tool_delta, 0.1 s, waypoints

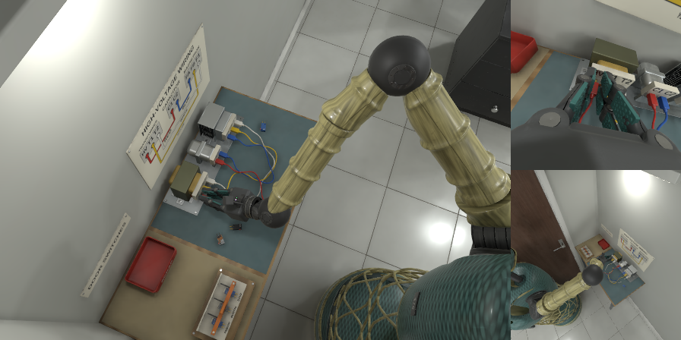R -101 1150 365, -81 50 33, 38 1 93, 13. Camera 1229, 3 93 37, 100 -3 0

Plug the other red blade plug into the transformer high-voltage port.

R508500513501498499487
